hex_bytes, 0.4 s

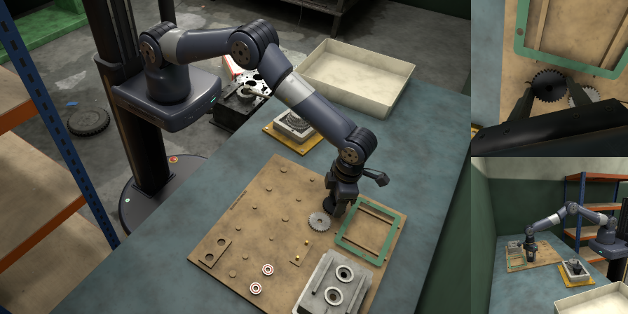R 278 779 554, -1 100 0, -5 0 -100, 61. Base. Camera 811, 0 73 68, 100 0 0

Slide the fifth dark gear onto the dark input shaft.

7BF5AE5228018047BE8A1800800800
